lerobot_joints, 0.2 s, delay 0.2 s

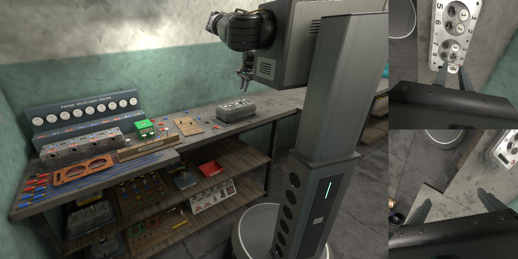R joints 123 35 -127 123 -62 14 -158, 450 -262 1102, 0 0 -100, 48 88 0, 110. L joints 98 -3 -113 93 -70 -4 110, 516 14 992, 19 6 -98, 95 24 20, 26. Torso joints 838. Base. Camera -598 596 1341, 87 -19 -45, -24 -97 -6
{"right_j1.pos": 123.1, "right_j2.pos": 34.7, "right_j3.pos": -126.9, "right_j4.pos": 123.3, "right_j5.pos": -61.8, "right_j6.pos": 13.8, "right_j7.pos": -158.3, "right_grip.pos": 100, "left_j1.pos": 97.9, "left_j2.pos": -2.9, "left_j3.pos": -113.3, "left_j4.pos": 92.7, "left_j5.pos": -70.4, "left_j6.pos": -4.0, "left_j7.pos": 109.8, "left_grip.pos": 23, "t1.pos": 838.0, "forward.pos": 0.0, "left.pos": 0.0, "turn_left.pos": 0.0}

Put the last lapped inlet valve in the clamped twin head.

{"right_j1.pos": 123.1, "right_j2.pos": 34.8, "right_j3.pos": -126.9, "right_j4.pos": 123.3, "right_j5.pos": -61.7, "right_j6.pos": 13.8, "right_j7.pos": -158.4, "right_grip.pos": 100, "left_j1.pos": 96.9, "left_j2.pos": -3.8, "left_j3.pos": -113.8, "left_j4.pos": 90.7, "left_j5.pos": -69.8, "left_j6.pos": -4.6, "left_j7.pos": 108.8, "left_grip.pos": 0, "t1.pos": 838.0, "forward.pos": 0.1, "left.pos": 0.0, "turn_left.pos": 0.0}
